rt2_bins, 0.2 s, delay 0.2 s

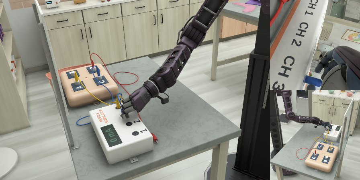R 514 -377 72, 48 -74 -47, 87 48 12, 14, tips 14 21 91, 14 58 91, 5 36 61, -8 34 52, -18 33 47. Base. Camera 1048 155 582, -66 -57 -49, -61 79 -9

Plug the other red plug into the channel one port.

0 121 139 142 128 128 128 213 128 128 128 128 128 128 128 128 128 128 128 129 128 128 129 128 128 128
